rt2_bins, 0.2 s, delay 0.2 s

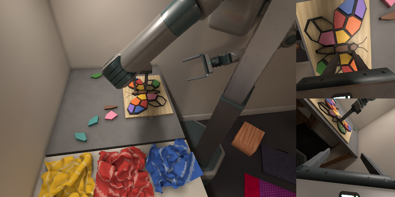R 233 -86 56, 74 54 -41, 65 -39 66, 128. L 377 243 20, -4 3 -100, 67 75 0, 56. Base. Camera -126 853 691, 42 -59 -69, -78 -62 5

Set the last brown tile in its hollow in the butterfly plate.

0 128 128 128 128 128 128 0 134 157 131 126 128 119 84 128 128 128
